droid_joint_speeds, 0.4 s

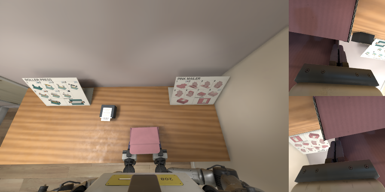R joints -7 32 -88 105 -71 -82 107, 147 -105 107, 89 1 -45, 0 100 3, 2. L joints -20 29 -72 105 -78 -72 104, 143 101 107, 89 2 -45, -3 100 -3, 2. Torso joints 684. Base. Head 0 69. Camera 216 0 907, 36 0 -93, 0 -100 0

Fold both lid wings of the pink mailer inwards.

[0.00, 0.00, 0.00, 0.00, -0.01, 0.00, 0.00, 0.55, 0.00, 0.00, 0.00, 0.00, 0.00, 0.00, 0.00, 1.00, 0.000, 0.000, 0.000, 0.000, 0.00, 0.00]
